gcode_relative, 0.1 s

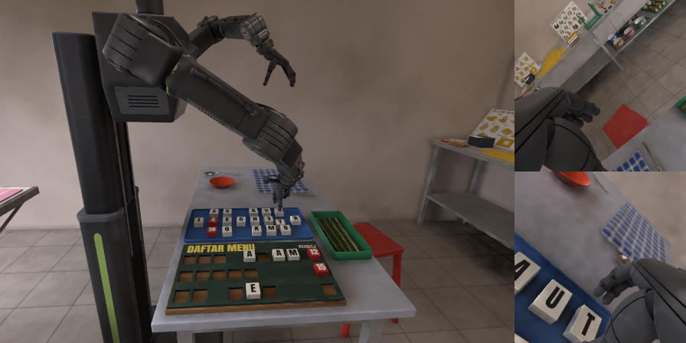R 430 95 47, -1 0 -100, 1 100 -1, 51, tips 13 7 105, 20 71 106, 5 71 106, -8 34 55, -18 33 50. L 429 204 470, 0 0 -100, -100 0 0, 81, tips 13 10 103, 18 -89 104, 3 -90 105, -11 -90 102, -24 -88 86. Base. Camera 241 -796 482, 11 94 -32, 99 -11 3

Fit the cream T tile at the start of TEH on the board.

G4 P0
